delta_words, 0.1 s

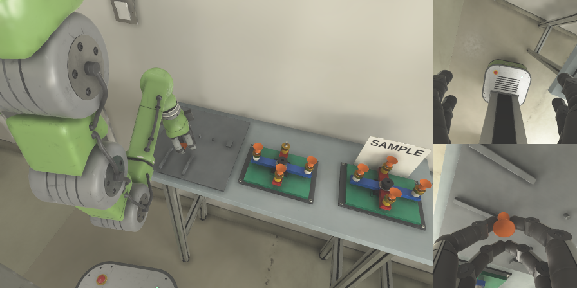R -89 658 592, 24 97 5, -19 0 98, 11, tips 18 -14 145, 18 13 145, -18 5 146, -18 -6 146. L -432 552 646, 0 100 0, 100 0 2, 126, tips 18 74 147, 18 -74 147, -18 -74 147, -18 74 147. Base. Camera 721, 0 74 67, 100 0 0

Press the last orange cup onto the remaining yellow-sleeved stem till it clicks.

R right 40 up 26 tipaway 0 close 11t500504499i500494498m500491496r500509496 L right 0
